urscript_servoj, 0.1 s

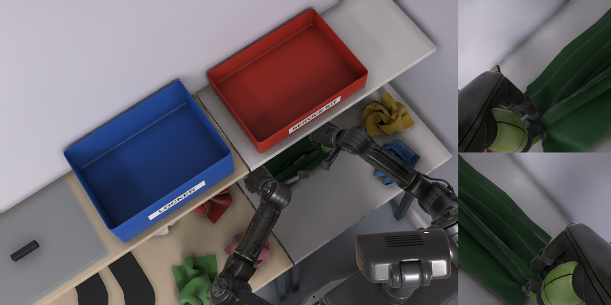R joints 21 22 -20 100 22 -75 10, 524 -187 33, 1 0 -100, 97 23 0, 0, tips 15 36 124, 21 49 125, 4 46 125, -13 47 121, -28 48 110. L joints 47 18 -66 93 17 -80 62, 521 27 32, -1 0 -100, -100 3 1, 0, tips 15 -39 124, 20 -53 126, 4 -51 126, -13 -47 121, -28 -49 109. Torso joints 429. Base. Camera -57 321 1932, 36 -13 -92, -55 -83 -10
servoj([0.3691, 0.3801, -0.3533, 1.7507, 0.3819, -1.3092, 0.1804]) # right
rq_move(255) # right
set_thumb([0.015, 0.036, 0.124]) # right
set_index([0.021, 0.049, 0.125]) # right
set_middle([0.004, 0.046, 0.125]) # right
set_ring([-0.013, 0.047, 0.121]) # right
set_little([-0.028, 0.048, 0.110]) # right
servoj([0.8180, 0.3110, -1.1529, 1.6169, 0.3005, -1.3940, 1.0773]) # left
rq_move(255) # left
set_thumb([0.015, -0.039, 0.124]) # left
set_index([0.020, -0.053, 0.126]) # left
set_middle([0.004, -0.051, 0.126]) # left
set_ring([-0.013, -0.047, 0.121]) # left
set_little([-0.028, -0.049, 0.109]) # left
set_torso([0.429])
set_base([0.000, 0.000, 0.0000])

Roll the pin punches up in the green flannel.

servoj([0.3693, 0.3826, -0.3512, 1.7608, 0.3843, -1.3183, 0.1817]) # right
set_thumb([0.019, 0.065, 0.111]) # right
set_index([0.019, 0.030, 0.116]) # right
set_middle([0.005, 0.038, 0.121]) # right
servoj([0.8189, 0.3149, -1.1501, 1.6305, 0.3026, -1.4045, 1.0773]) # left
rq_move(254) # left
set_thumb([0.019, -0.070, 0.110]) # left
set_index([0.019, -0.032, 0.117]) # left
set_middle([0.005, -0.042, 0.121]) # left
set_ring([-0.013, -0.048, 0.121]) # left
